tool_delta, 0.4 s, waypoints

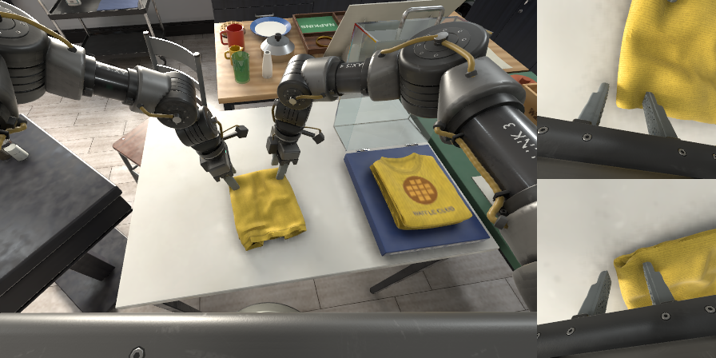R 27 585 431, -15 98 -11, 25 -7 -97, 46. L -101 584 396, 27 96 0, 25 -7 -97, 48. Base. Head 0 56. Camera 616, 0 83 56, 100 0 0

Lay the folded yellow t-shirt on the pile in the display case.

R500500505 L499499503 B500500500 E499500
